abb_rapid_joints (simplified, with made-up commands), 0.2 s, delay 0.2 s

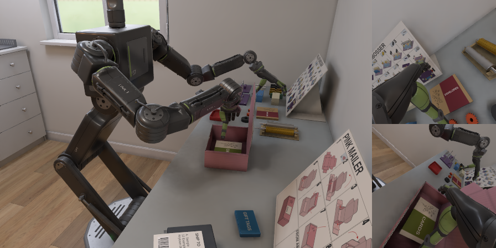R joints 61 24 -66 89 87 -71 -41, 452 5 108, 0 0 -100, -11 99 0, 96, tips 15 -33 110, 21 127 110, 4 127 112, -13 127 107, -30 122 86. L joints 36 35 2 73 35 -73 -8, 594 462 110, 5 0 -100, -100 -6 -5, 96, tips 15 30 112, 21 -123 112, 4 -123 114, -12 -124 111, -29 -119 90. Torso joints 421. Base. Camera 617 -973 590, -29 86 -42, 95 31 -1
T_ROB_R: MoveAbsJ [61.1,24.3,-66.1,89.4,87.0,-70.7,-41.4], v10, fine, tool0;
T_ROB_R: g_MoveTo 96.0;
T_ROB_R: Set_thumb [15.3,-33.2,110.0];
T_ROB_R: Set_index [20.7,126.6,110.3];
T_ROB_R: Set_middle [4.0,126.7,111.9];
T_ROB_R: Set_ring [-12.6,127.0,107.4];
T_ROB_R: Set_little [-30.1,122.0,86.4];
T_ROB_L: MoveAbsJ [36.1,35.3,2.1,73.4,35.1,-73.5,-8.4], v10, fine, tool0;
T_ROB_L: g_MoveTo 96.0;
T_ROB_L: Set_thumb [15.2,30.4,111.9];
T_ROB_L: Set_index [21.0,-122.8,112.3];
T_ROB_L: Set_middle [3.7,-123.2,113.9];
T_ROB_L: Set_ring [-12.5,-123.5,110.7];
T_ROB_L: Set_little [-29.0,-119.0,90.1];
Set_torso [421.3];
Set_base [0.0,0.0,0.0];

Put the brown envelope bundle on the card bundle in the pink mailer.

T_ROB_R: Set_thumb [15.1,-33.3,109.9];
T_ROB_R: Set_index [20.6,127.4,110.0];
T_ROB_R: Set_middle [4.0,127.3,111.6];
T_ROB_R: Set_ring [-12.5,126.8,107.2];
T_ROB_R: Set_little [-30.2,122.0,86.3];
T_ROB_L: MoveAbsJ [33.2,33.6,2.0,69.6,34.8,-67.3,-10.3], v80, fine, tool0;
T_ROB_L: Set_thumb [15.2,25.5,114.3];
T_ROB_L: Set_index [21.0,-120.3,114.0];
T_ROB_L: Set_middle [3.7,-121.4,114.7];
T_ROB_L: Set_ring [-12.6,-123.5,110.9];
T_ROB_L: Set_little [-28.7,-119.5,89.6];
Set_base [0.0,-0.1,0.0];
